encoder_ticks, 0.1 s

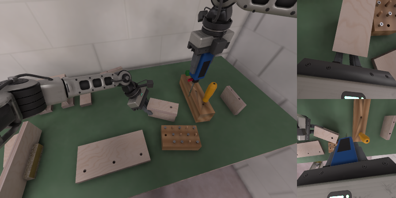R joints 105 38 -101 92 -78 88 32, 482 -173 270, 0 0 -100, 35 -94 0, 42. L joints 66 20 -93 68 -72 55 -70, 464 -7 38, -15 -55 -82, -96 26 0, 17. Torso joints 468. Base. Head 0 50. Camera 117 0 537, 64 1 -77, 1 -100 0
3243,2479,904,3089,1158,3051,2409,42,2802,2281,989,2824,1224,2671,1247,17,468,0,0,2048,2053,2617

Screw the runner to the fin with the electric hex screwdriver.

3258,2470,903,3206,1166,3031,2470,32,2801,2281,988,2824,1224,2670,1246,0,469,0,0,2048,2054,2616
